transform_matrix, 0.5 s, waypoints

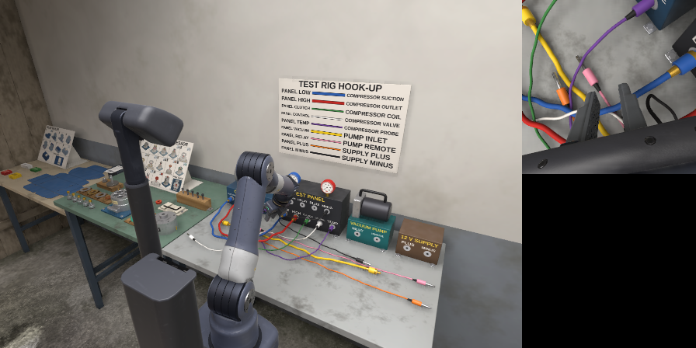R 560 162 900, 17 47 -86, 95 -33 0, 25. Base. Camera -466 -441 1643, 77 49 -41, 52 -85 -3
matrix: 0.280 0.946 0.166 0.560 0.818 -0.326 0.474 0.162 0.502 0.003 -0.865 0.900; gripper: 0.025
base: 0.000 0.000 0.000

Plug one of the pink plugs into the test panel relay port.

matrix: 0.000 1.000 0.003 0.548 0.866 -0.001 0.499 0.187 0.499 0.002 -0.866 0.872
